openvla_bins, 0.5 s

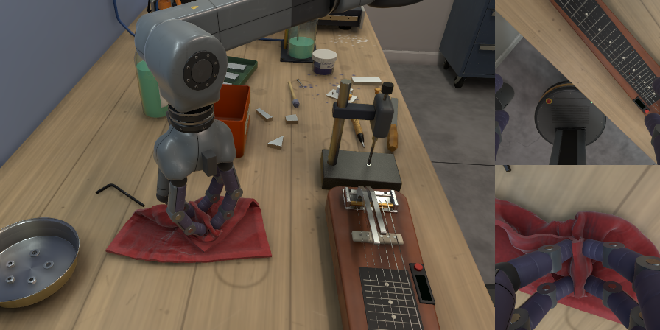R -75 81 657, -1 79 62, 87 -31 40, 4, tips 22 -10 176, 22 13 176, -22 15 177, -22 -12 176. L 263 119 224, -1 79 62, -64 -48 60, 151, tips 22 88 176, 22 -88 176, -22 -88 176, -22 88 176. Camera 504, 1 -79 -62

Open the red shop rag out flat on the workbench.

130 144 109 128 135 134 0 128 128 128 128 128 128 128 128 128 128 128 128 128 128 128 128 128 128 255 128 128 128 128 128 128 128 128 128 128 128 128
